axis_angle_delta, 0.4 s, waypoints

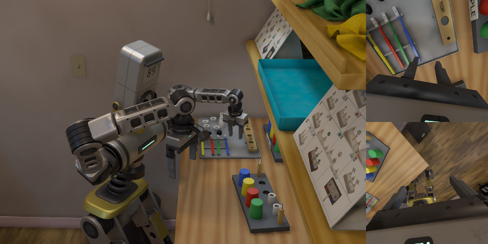R 367 -167 1230, 0 0 -100, 0 -100 0, 110. L 224 551 953, 1 12 -99, 100 -6 1, 42. Base. Camera 936 -1092 1932, -47 76 -46, 85 52 -1

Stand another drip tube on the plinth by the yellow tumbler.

left position: -10.1 12.2 0.3; rotation: 0.40 0.01 0.92 7.3
base: 0.0 0.0 0.0
